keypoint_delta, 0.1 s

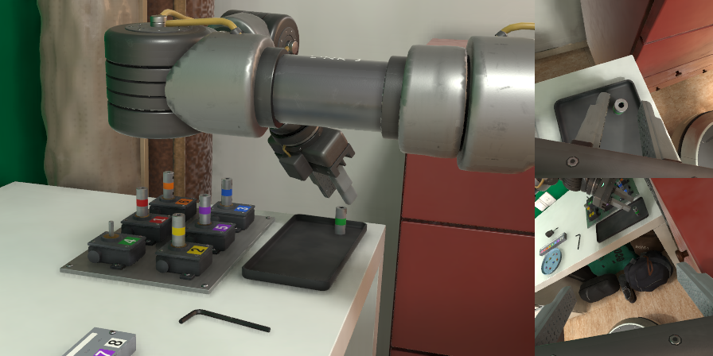R 514 77 964, -81 59 5, 31 34 89, 110. L 112 302 1058, 48 77 43, 66 0 -75, 32. Camera 1098, 1 26 97, 100 -3 0

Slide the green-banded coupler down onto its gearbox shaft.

R500500500 L502511502498501504503500497
